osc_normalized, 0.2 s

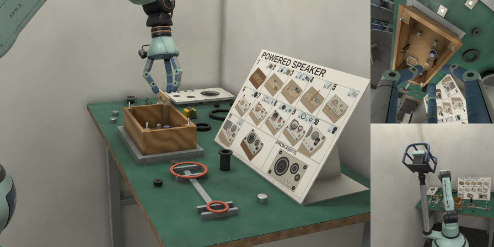R 493 145 151, -2 -30 -95, 100 -4 0, 45, tips 0 -30 146, 27 15 147, -27 15 147. Base. Camera 88 -1093 481, 33 89 -32, 94 -35 0

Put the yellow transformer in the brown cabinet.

[0.000, 0.000, 0.000, 0.000, 0.000, 0.000, 0.37, 0.000, 0.000, 0.000, 0.000, 0.000, 0.000, 0.000, 0.000, 0.000, 0.209, 0.198, -0.002]
